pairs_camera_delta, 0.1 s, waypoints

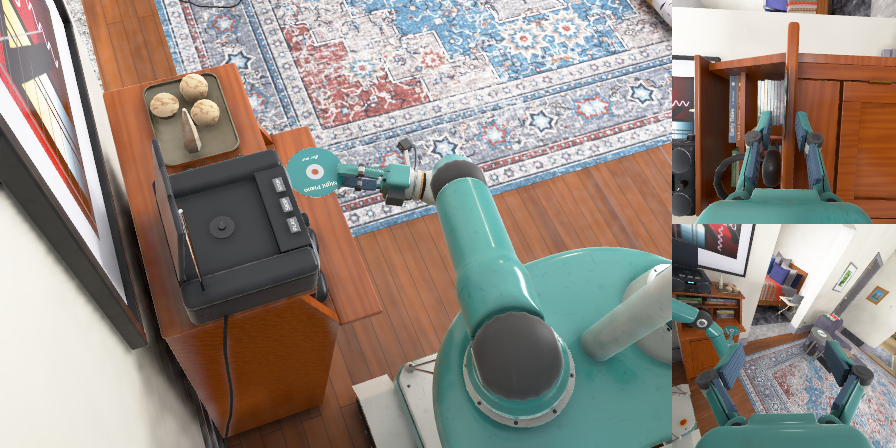R 689 -329 854, -91 -32 25, 33 -94 1, 96. L 17 -101 1343, -99 -13 0, -6 45 89, 30. Camera 1870, 6 -45 -89

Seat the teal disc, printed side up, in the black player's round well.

R: position x=+0 y=+0 z=+0 | L: position x=+0 y=+1 z=+0 grip=-30
